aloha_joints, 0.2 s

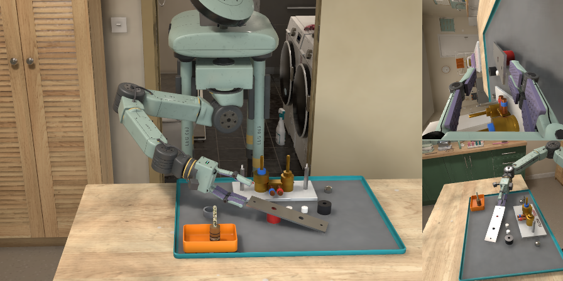R joints 76 107 -99 106 5 41 -1, 758 25 82, 34 90 -27, -9 -26 -96, 54. Torso joints 579. Base. Camera 2307 -104 879, -92 2 -38, 3 100 0
[1.325, 1.872, -1.720, 1.850, 0.086, 0.712, -0.025, 0.45, 0.579, 0.000, 0.000, 0.000]

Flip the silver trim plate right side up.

[1.282, 1.855, -1.733, 1.856, 0.078, 0.663, -0.028, 0.45, 0.579, 0.000, 0.000, 0.000]
